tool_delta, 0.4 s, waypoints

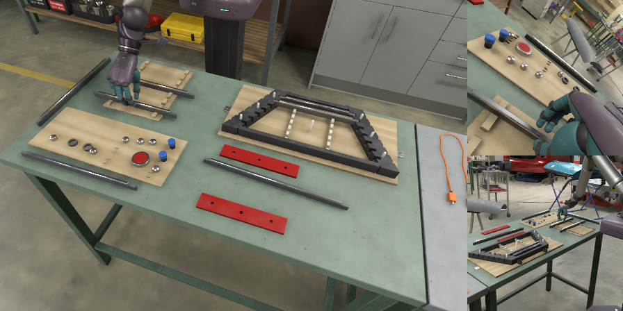R -288 624 732, 0 100 0, -32 0 -95, 17, tips 15 31 124, 24 63 126, 6 63 125, -10 40 66, -21 39 59. Base. Camera 1525, 3 77 63, 100 -4 0

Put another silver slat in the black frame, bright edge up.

R499500511500500500501t500499500i499501500m500500500r500500500l501499499 B500500500
